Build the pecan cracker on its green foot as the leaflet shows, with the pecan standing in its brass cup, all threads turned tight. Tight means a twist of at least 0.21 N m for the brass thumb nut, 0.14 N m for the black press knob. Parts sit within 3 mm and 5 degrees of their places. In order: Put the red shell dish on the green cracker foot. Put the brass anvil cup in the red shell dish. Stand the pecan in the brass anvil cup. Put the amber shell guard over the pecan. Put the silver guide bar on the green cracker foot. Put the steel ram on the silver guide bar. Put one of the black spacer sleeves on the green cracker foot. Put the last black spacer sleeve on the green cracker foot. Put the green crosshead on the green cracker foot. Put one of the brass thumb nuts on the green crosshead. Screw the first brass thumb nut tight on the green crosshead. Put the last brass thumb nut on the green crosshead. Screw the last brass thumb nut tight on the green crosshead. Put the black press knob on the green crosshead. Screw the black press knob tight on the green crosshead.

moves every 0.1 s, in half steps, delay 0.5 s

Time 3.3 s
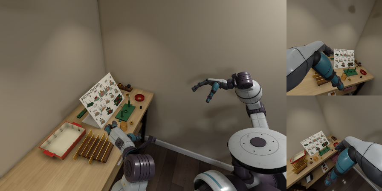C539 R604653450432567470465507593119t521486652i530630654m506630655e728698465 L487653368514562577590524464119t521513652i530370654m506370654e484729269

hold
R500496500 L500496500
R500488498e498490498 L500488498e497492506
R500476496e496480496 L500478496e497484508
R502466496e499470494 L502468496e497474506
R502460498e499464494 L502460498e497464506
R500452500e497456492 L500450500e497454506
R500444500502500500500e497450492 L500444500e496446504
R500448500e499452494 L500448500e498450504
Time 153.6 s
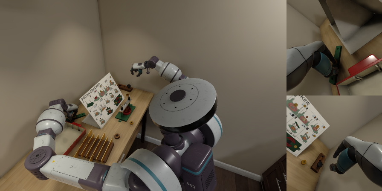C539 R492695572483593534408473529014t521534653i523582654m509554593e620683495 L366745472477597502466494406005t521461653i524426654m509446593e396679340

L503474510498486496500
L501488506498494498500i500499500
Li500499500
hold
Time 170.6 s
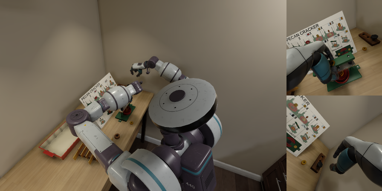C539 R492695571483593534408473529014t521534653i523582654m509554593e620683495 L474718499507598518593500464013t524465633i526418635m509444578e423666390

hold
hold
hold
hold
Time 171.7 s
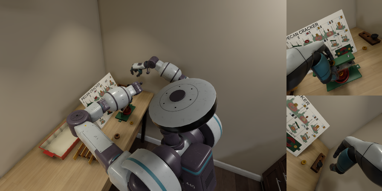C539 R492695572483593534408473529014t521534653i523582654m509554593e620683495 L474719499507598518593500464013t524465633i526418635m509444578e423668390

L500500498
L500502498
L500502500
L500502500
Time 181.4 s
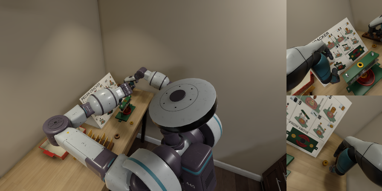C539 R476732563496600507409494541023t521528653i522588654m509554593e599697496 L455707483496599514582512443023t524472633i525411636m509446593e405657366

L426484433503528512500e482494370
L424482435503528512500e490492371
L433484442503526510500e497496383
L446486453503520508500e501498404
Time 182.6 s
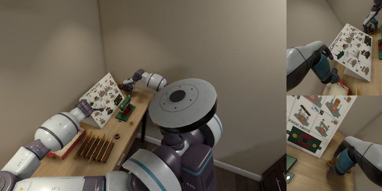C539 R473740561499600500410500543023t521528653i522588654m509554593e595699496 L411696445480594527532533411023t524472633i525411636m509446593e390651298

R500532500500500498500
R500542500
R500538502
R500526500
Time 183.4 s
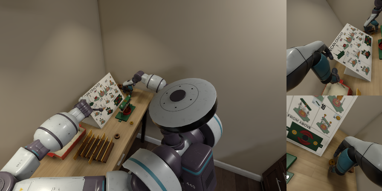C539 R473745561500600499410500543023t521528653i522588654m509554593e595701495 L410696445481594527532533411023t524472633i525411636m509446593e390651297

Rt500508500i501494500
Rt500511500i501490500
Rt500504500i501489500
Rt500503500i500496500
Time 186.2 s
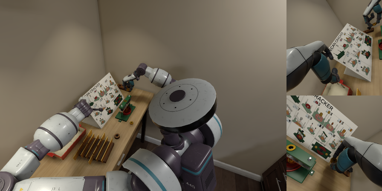C539 R477714537500600501404499527010t521538653i523581654m509555579e606691497 L410695445481594527532533411023t524472633i525411636m509446593e390651297

R502514480
hold
R500502500
hold
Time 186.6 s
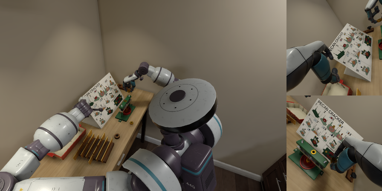C539 R480706521500600501401499513010t521538653i523581654m509555579e611688496 L410695445481594527532533411023t524472633i525411636m509446593e390651297

hold
R500504500
R500508500
R500510500
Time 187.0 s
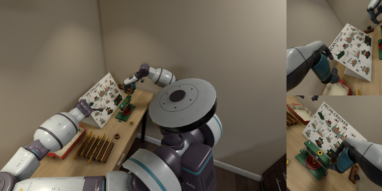C539 R481707516500600500401500511010t521538653i523581654m509555579e613689496 L410696445481594527532533411023t524472633i525411636m509446593e390651297

R500508500
R500506500
R500506500
R500508500
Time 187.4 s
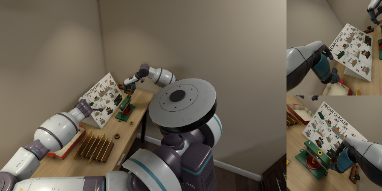C539 R481708516500600500401500511010t521538653i523581654m509555579e613689496 L410695445481594527532533411023t524472633i525411636m509446593e390651297

R500510500e506498499
R500510500e506498499
R500510500e504500498
R500510498
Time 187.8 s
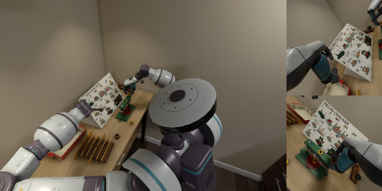C539 R481710516500600500401500511010t521538653i523581654m509555579e613690495 L410695445481594527532533411023t524472633i525411636m509446593e390651297

hold
hold
Rt501511497i501489497m500500501
Rt500498500i500502500m500500502
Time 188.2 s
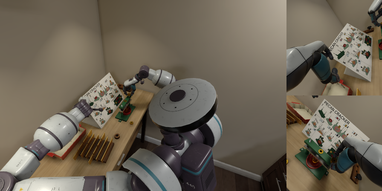C539 R481712516499600500401499511010t521538653i523581654m509555579e614689495 L410695445481594527532533411023t524472633i525411636m509446593e390651297

Rt499495500i501505500m500500503
Rt494497500i506503500m500500504
Rt487501500i512499500
Rt483507500i516493500m500500503
Rt486509500i514491500
Rt495511500i505490499m500500502
Rt506513500i497488498
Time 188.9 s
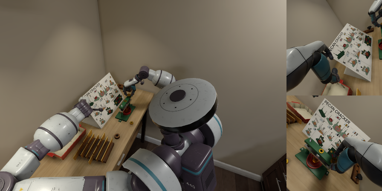C539 R481713516500600500401500511013t521536653i523583654m509555581e614690495 L410696445481594527532533411023t524472633i525411636m509446593e390651297

Rt512515498i492486496
Rt514510499i494490497m500500501
Ri494491497
Rt514508499i495492497m500500501
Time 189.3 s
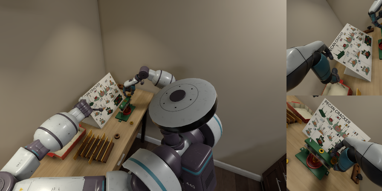C539 R481713516500600500401500511010t506538653i538581655m509555584e614690495 L410695445481594527532533411023t524472633i525411636m509446593e390651297

Rt514510498i494491496
R500500500t514511497i493491496
Rt514512496i492490496
Rt515513495i493489495
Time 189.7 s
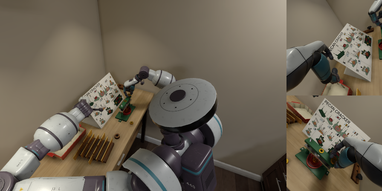C539 R481713516500600500401500511000t505546653i538572654m509555586e614690495 L410695445481594527532533411023t524472633i525411636m509446593e390651297

Ri494488495m500500501
Rt512516495
Rt504500499i497501500
Rt501497499i499504500
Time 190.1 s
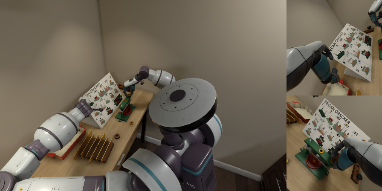C539 R481713516499600500401499511004t510541654i534576655m509555587e614690495 L410696445481594527532533411023t524472633i525411636m509446593e390651297

Rt500496499i500505500
Rt496497500i503503500
Rt490501500i510499500
Rt484506500i515494500
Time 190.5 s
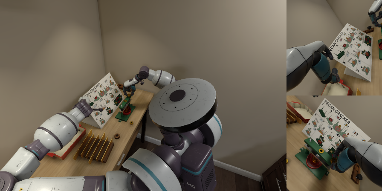C539 R481713516499600500401499511010t520538654i524580654m509555587e614690495 L410696445481594527532532411023t524472633i525411636m509446593e390651297

Rt484510500i515491500
Rt491510500i508491500
Rt502512500i500489499
Rt510514499i494486497
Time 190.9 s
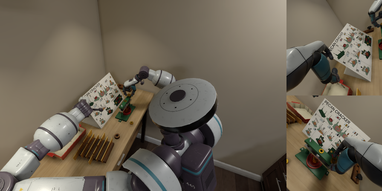C539 R481713516499600500401499511016t520534653i524585654m509555588e614690495 L410695445481594527532533411023t524472633i525411636m509446593e390651297

Rt512514498i492486495
Rt513508500i494491497
Rt514508499i494491496
Rt514508498i494491496
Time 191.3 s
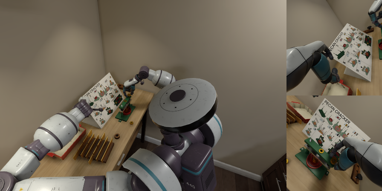C539 R481713516500600500401500511004t502542653i541577655m509555588e614690495 L410696445481594527532533411023t524472633i525411636m509446593e390651297

Rt514510497i493491496
Rt515511496i493490495
Rt515512496i493489495
Rt514514495i494488495
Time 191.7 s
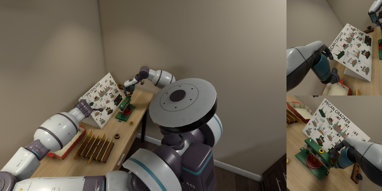C539 R481713516499600500401500511000t505545653i538573655m509555588e614690495 L410695445481594527532533411023t524472633i525411636m509446593e390651297

Rt512515495i495487496
Rt510516495
Rt502498500i498502500
Rt500496500i500505500
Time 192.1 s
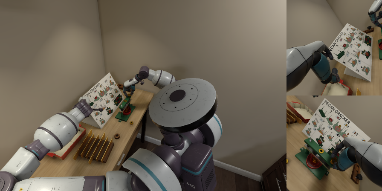C539 R481713516499600500401500511006t511540654i532577655m509555588e614690495 L410696445481594527532533411023t524472633i525411636m509446593e390651297

Rt498496500i502504500
Rt492499500i507501500
Rt486503500i514497500
Rt483508500i516492500
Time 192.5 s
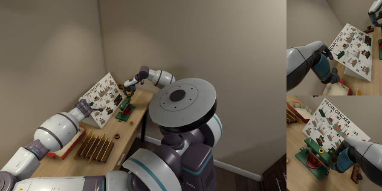C539 R481713516499600500401500511010t521538653i523581655m509555588e614690495 L410696445481594527532533411023t524472633i525411636m509446593e390651297

Rt488510499i512491499
Rt497511499i503490499
Rt507513499i495488497
Rt512514498i492486496
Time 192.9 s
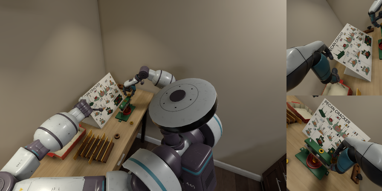C539 R481713516500600500401500511016t519534653i526585655m509555588e614690495 L410695445481594527532533411023t524472633i525411636m509446593e390651297

Rt513509500i494491498
Rt513508499i495491497
Rt514508499i495491497
Rt514510498i494491496
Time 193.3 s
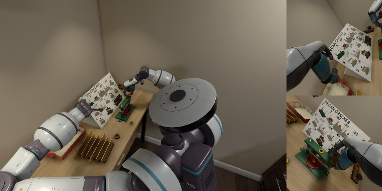C539 R481713516500600500401500511001t503543653i542575654m509555588e614690495 L410696445481594527532533411023t524472633i525411636m509446593e390651297

Rt514511497i492490496
Rt514512496i492490495
Rt514513495i493488495
Rt513515495i495487495
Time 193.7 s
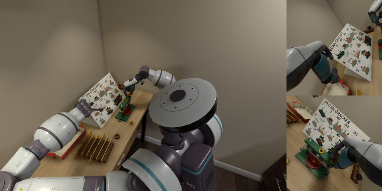C539 R481712516499600500401499511000t506544654i538574655m509555588e614690495 L410695445481594527532533411023t524472633i525411636m509446593e390651297

Rt512516495
Rt504500500i497502500
Rt501497499i499504500
Rt500496499i500505500
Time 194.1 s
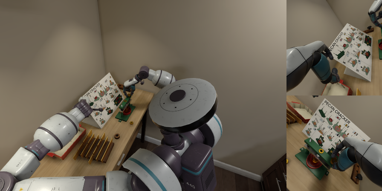C539 R481713516499600500401499511007t512540654i531578655m509555588e614690495 L410696445481594527532533411023t524472633i525411636m509446593e390651297

Rt496497500i505502500
Rt488501500i511499500
Rt483507500i515493500
Rt484510500i514491500
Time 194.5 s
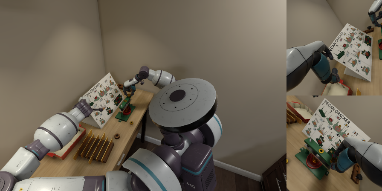C539 R481713516499600500401499511010t521537654i524581654m509555588e614690495 L410696445481594527532533411023t524472633i525411636m509446593e390651297

Rt493510500i507491500
Rt504512499i498489498
Rt512515498i493486496
Rt514509500
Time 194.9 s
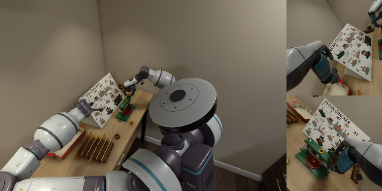C539 R481713516500600500401500511016t516534653i528585655m509555588e614690495 L410695445481594527532533411023t524472633i525411636m509446593e390651297

Ri495491497
Rt513508499i494491497
Rt513509498i493491496
Rt514510497i493491496
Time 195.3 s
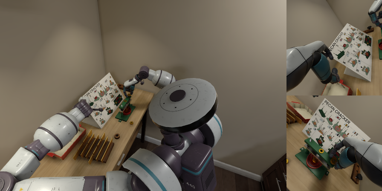C539 R481713516500600500401500511000t503545653i540574654m509555588e614690495 L410695445481594527532533411023t524472633i525411636m509446593e390651297

Rt515511496i493490495
Rt515513495i494489495
Rt514514495i494488495
R500500498t512515495
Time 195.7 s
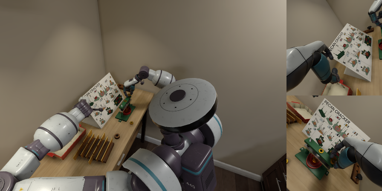C539 R481713516500600500401500511001t507544654i537574655m509555588e614690495 L410696445481594527532533411023t524472633i525411636m509446593e390651297

Rt505500500i496501500
Rt502498500i498503500
Rt501496500i499505500
Rt498497500i502503500
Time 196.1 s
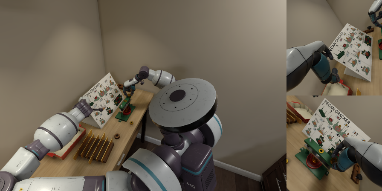C539 R481713516500600500401500511008t514539653i530579654m509555588e614690495 L410696445481594527532533411023t524472633i525411636m509446593e390651297

Rt491500499i508500500
Rt485505500i514495500
Rt484509500i516491500
Rt489510500i510491500
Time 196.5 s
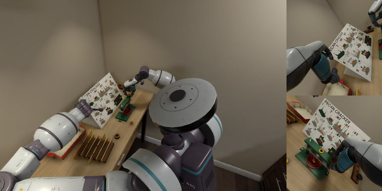C539 R481713516499600500401499511012t520536654i524582654m509555588e614690495 L410695445481594527532533411023t524472633i525411636m509446593e390651297

Rt500511499i502490499
Rt509514499i495487497
Rt513514498i493486496
Rt513509499i494491497
